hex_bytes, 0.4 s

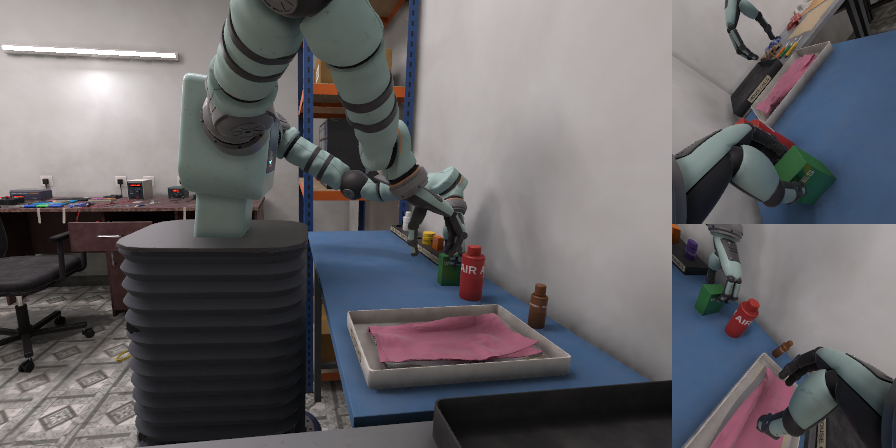R 171 157 587, 0 100 0, 100 0 8, 49, tips 12 9 104, 18 70 105, 4 70 105. L 286 243 820, 0 100 0, -1 0 100, 25, tips 13 -18 105, 18 -56 105, 3 -56 106. Base. Camera 308, 0 19 98, 100 -1 0

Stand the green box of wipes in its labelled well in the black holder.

800800800800800800641800800800800800800800800800804815710800800800E00800800800800800800800800800800800800
